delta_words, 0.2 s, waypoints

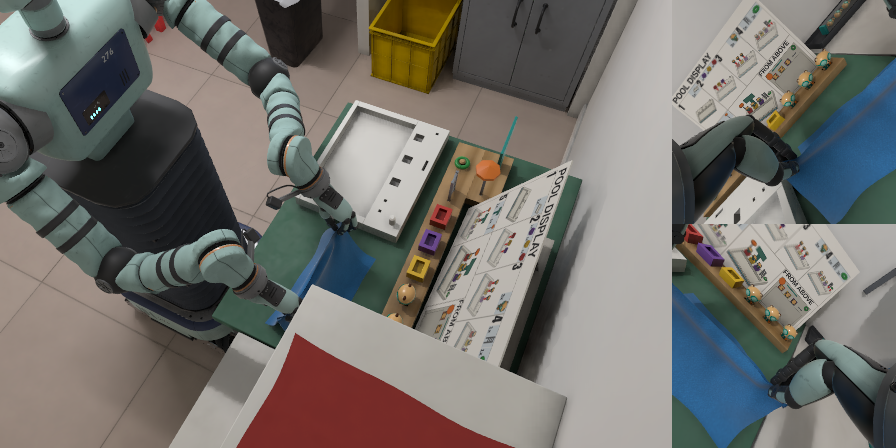R -150 963 375, 0 100 0, 89 -1 -47, 0, tips 13 29 104, 17 41 105, 3 40 105. L -55 963 554, 0 100 0, -88 0 47, 0, tips 13 -30 103, 17 -41 105, 4 -44 104. Base. Camera 1056, -6 86 51, 100 6 0

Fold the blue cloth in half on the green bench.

R right 20 up 35 near 11 tipaway 0t501510497i500493497m500497499 L right 19 up 34 near 11 tipaway 0 close 1t501494498i500505498m500500500 B500500500
